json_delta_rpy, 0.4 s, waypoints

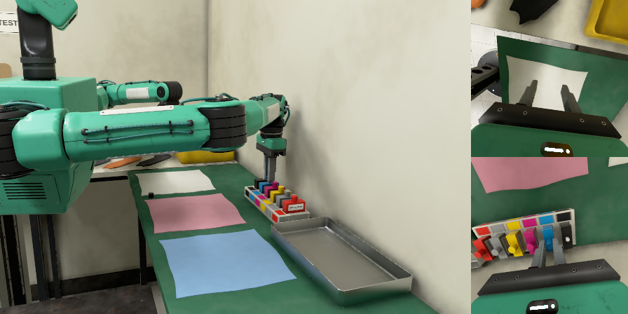R 646 108 82, 1 -1 -100, -23 97 -1, 15. L 339 409 95, 0 0 -100, 97 22 0, 50. Base. Camera 409 -997 428, 12 96 -25, 99 -11 2

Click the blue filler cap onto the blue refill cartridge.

{"right": {"position": {"x": 0.0, "y": -0.1, "z": -3.8}, "grip": 0.05}, "left": {"position": {"x": 0.0, "y": -0.1, "z": 0.0}}, "base": {"forward": 0.1, "left": 0.0, "turn_left": 0.0}}
